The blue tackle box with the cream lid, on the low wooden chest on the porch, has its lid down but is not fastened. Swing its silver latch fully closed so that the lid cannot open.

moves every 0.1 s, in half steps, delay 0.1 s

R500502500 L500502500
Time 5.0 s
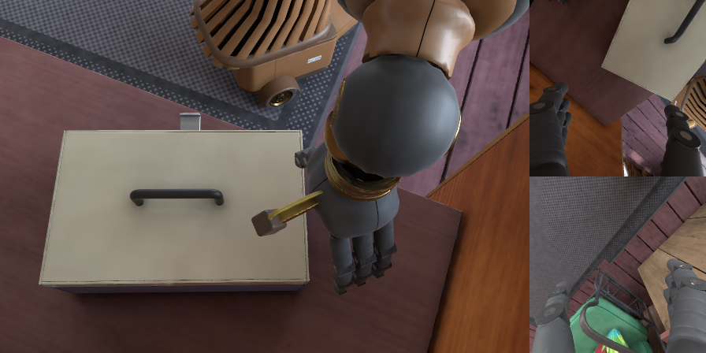C569 R340652502500600500539500408126t500425645i523574647m500574647r477574647e419586536 L517618282500600500461500592126t500576645i523426647m500426647r477426647e532535363

L481518508497504496500
L451540522491508489500
L433556538488512486500
L428556547486512486500
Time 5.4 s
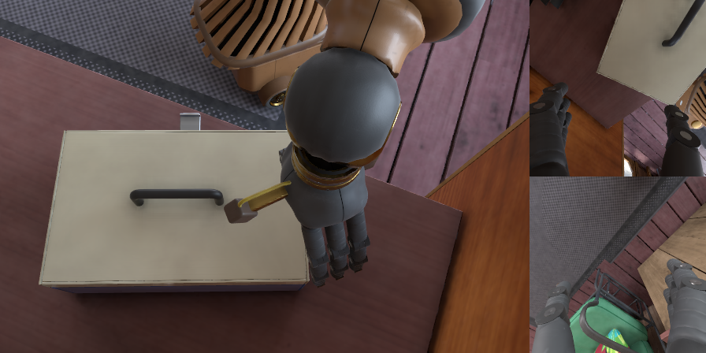C569 R340652502500600500539500408126t500425645i523574647m500574647r477574647e419586536 L508625287507600494466508594126t500576645i523426647m500426647r477426647e534537365

L428550560483512488500
L429542568481514490500
L434538578481514492500
L439534585480512496500
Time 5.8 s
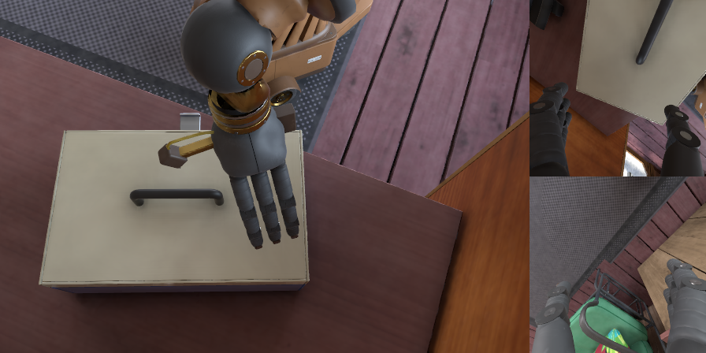C569 R340652502500600500539500408126t500425645i523574647m500574647r477574647e419586536 L493634301514597479477524594126t500576645i523426647m500426647r477426647e540542369

L443532588480512498500
L448536592480512500500
L456544591477510503500
L467552589477508507500
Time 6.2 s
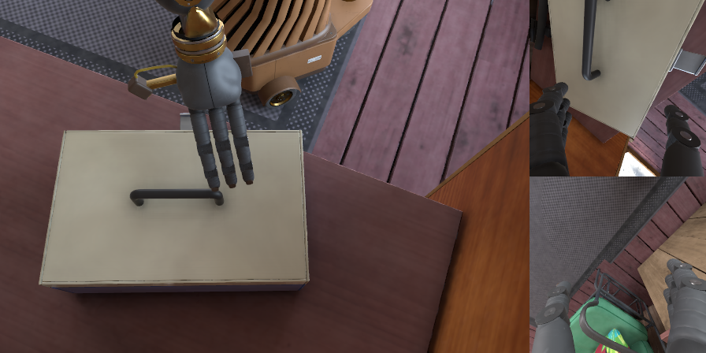C569 R340652502500600500539500408126t500425645i523574647m500574647r477574647e419586536 L482642321511592462485539591126t500576645i523426647m500426647r477426647e545552377

L472554577475504509500
L476556562473502509500
L474554547473502509500
L473552535471502506500
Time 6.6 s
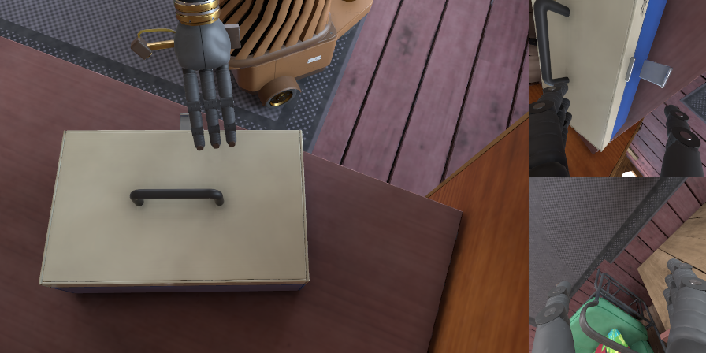C569 R341652502500600500539500408126t500425645i523574647m500574647r477574647e419586536 L476653335504584445484555582126t500576645i523426647m500426647r477426647e546570397

L473550525471500504500
L470548516471500504500
L474536511477500503500
hold
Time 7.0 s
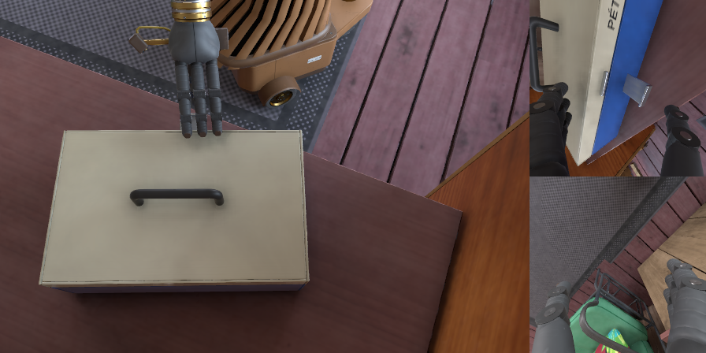C569 R340652502500600500539500408126t500425645i523574647m500574647r477574647e419586536 L470662339502571430481569570126t500576645i523426647m500426647r477426647e538584414

L498506500
hold
hold
hold
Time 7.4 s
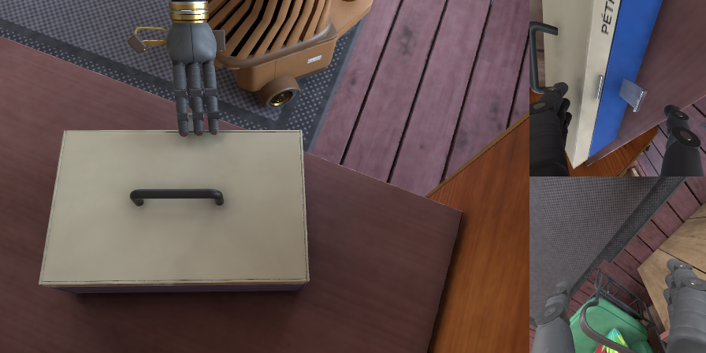C569 R341652502500600500539500408126t500425645i523574647m500574647r477574647e419586536 L470662339502571429481570569126t500576645i523426647m500426647r477426647e538584415

hold
hold
hold
L501504478
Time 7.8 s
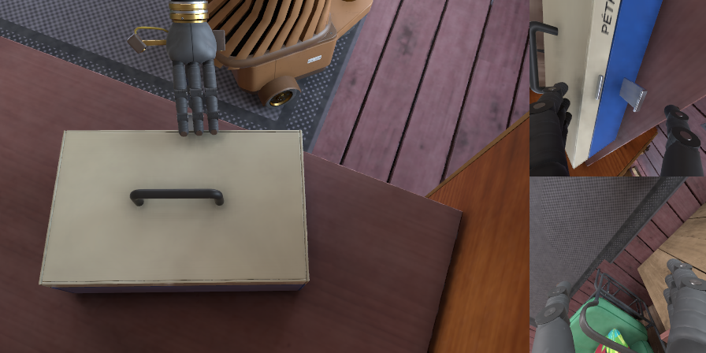C569 R340652502500600500539500408126t500425645i523574647m500574647r477574647e419586536 L470662339502571429481570569126t500576645i523426647m500426647r477426647e538584415

L501502458
L500498452
L501496458
L501484472
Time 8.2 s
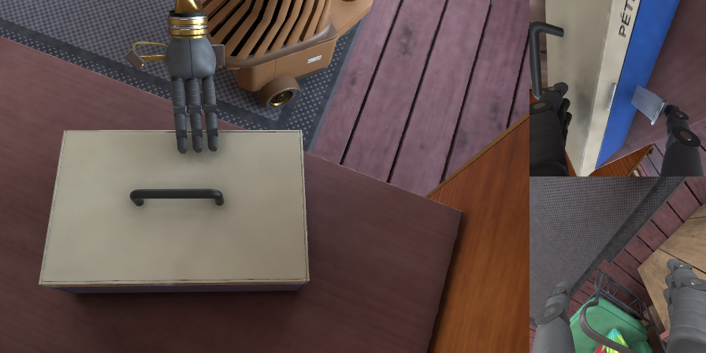C569 R340652502500600500539500408126t500425645i523574647m500574647r477574647e419586536 L470662330502571429481570569126t500577644i523426647m500426647r477426647e536583408

L502472484
L501464488
L501464488t500496502
L500468484
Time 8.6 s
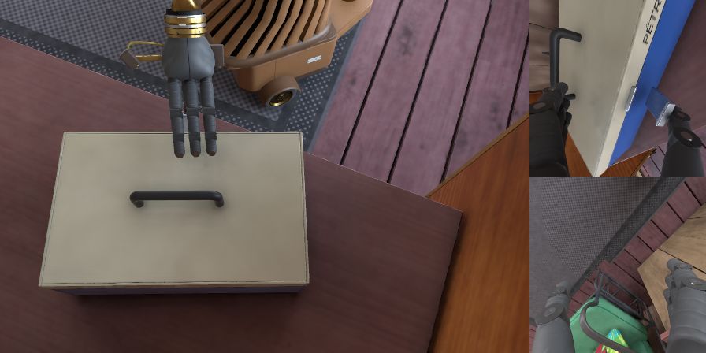C569 R340652502500600500539500408126t500425645i523574647m500574647r477574647e419586536 L470653326502571429482570569126t500577645i523426647m500426647r477426647e539579404

L500470480
L500476480t500498501
L500484482t500498501
L500488482
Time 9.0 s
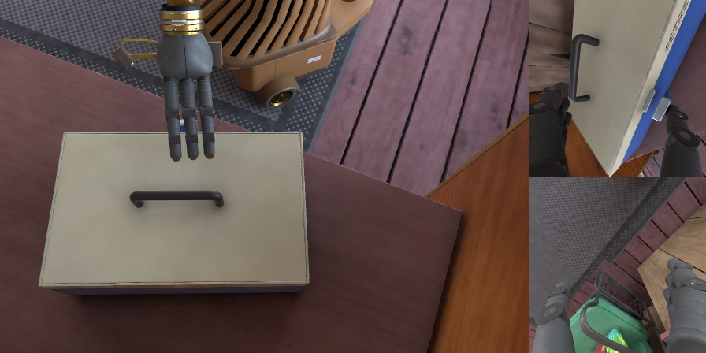C569 R340652502500600500539500408126t500425645i523574647m500574647r477574647e419586536 L470648322502571429482570569126t500575645i523426647m500426647r477426647e540575399

L500494482
Lt500500499
hold
hold
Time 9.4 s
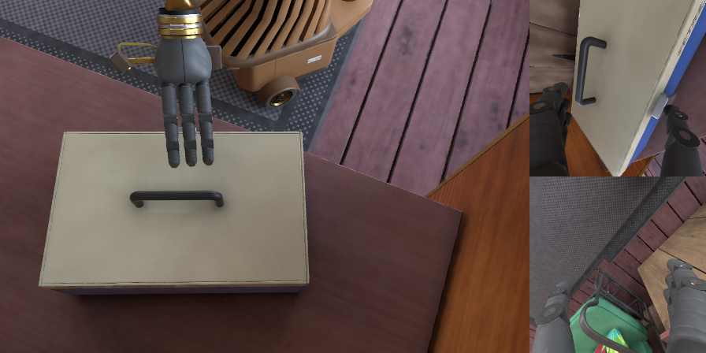C569 R340652502500600500539500408126t500425645i523574647m500574647r477574647e419586536 L470648320502571430482570569126t500576645i523426647m500426647r477426647e540574397

L500498518
L499492538t500500501
L499484556
L498478566
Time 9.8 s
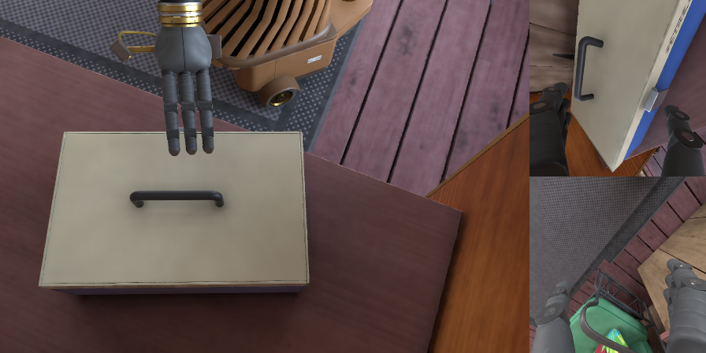C569 R340652502500600500539500408126t500425645i523574647m500574647r477574647e419586536 L470645328502571429481570569126t500576645i523426647m500426647r477426647e543574400

L499472570
L500470566
L498476552
L498484536
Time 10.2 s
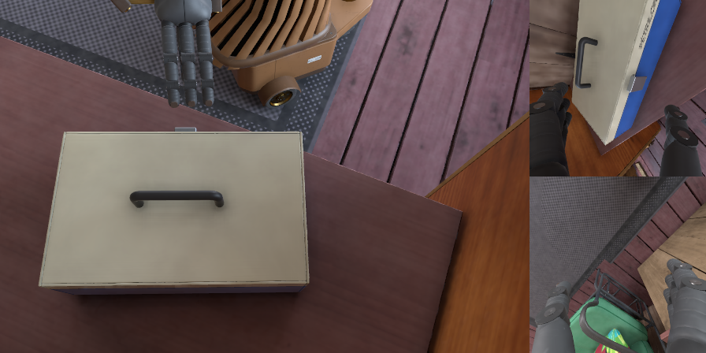C569 R340652502500600500539500408126t500425645i523574647m500574647r477574647e419585536 L470639342502571429481570569126t500576645i523426647m500426647r477426647e548574405

L500492518
hold
L500502500
hold
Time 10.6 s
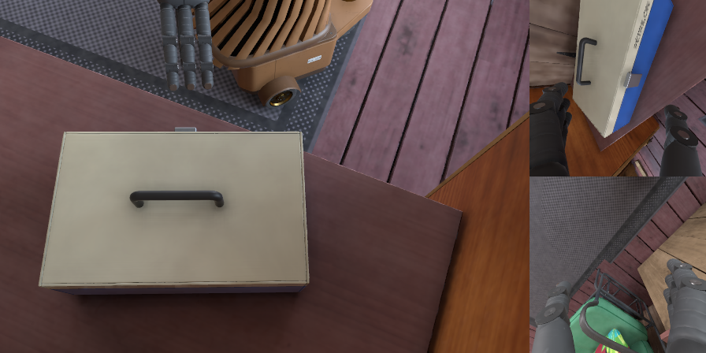C569 R340652502500600500539500408126t500425645i523574647m500574647r477574647e419586536 L470638344502571429482570569126t500576645i523426647m500426647r477426647e549574406

hold
hold
hold
hold
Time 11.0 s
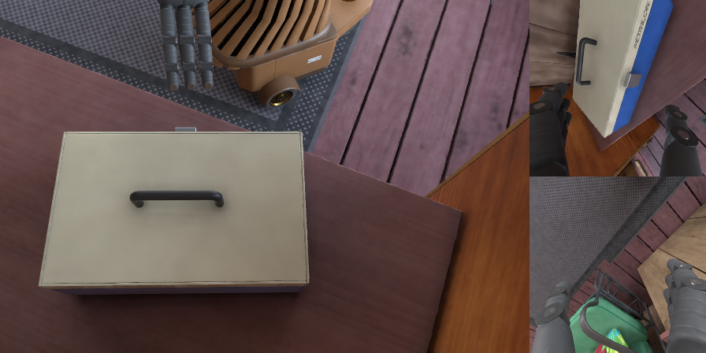C569 R340652502500600500539500408126t500425645i523574647m500574647r477574647e419586536 L470638344502571429481570569126t500576645i523426647m500426647r477426647e549574406

hold
hold
hold
hold
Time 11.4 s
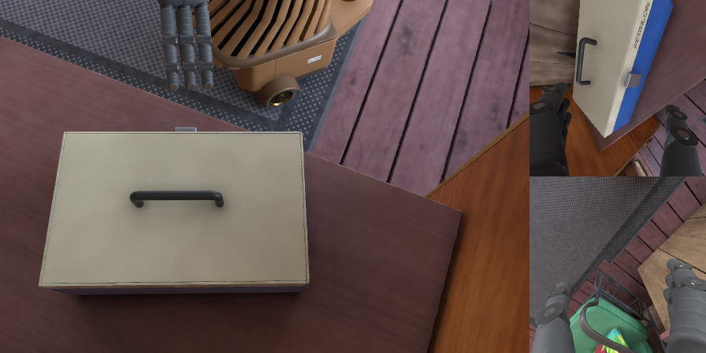C569 R340652502500600500539500408126t500425645i523574647m500574647r477574647e419586536 L470638344502571429481570569126t500576645i523426647m500426647r477426647e549575406

done
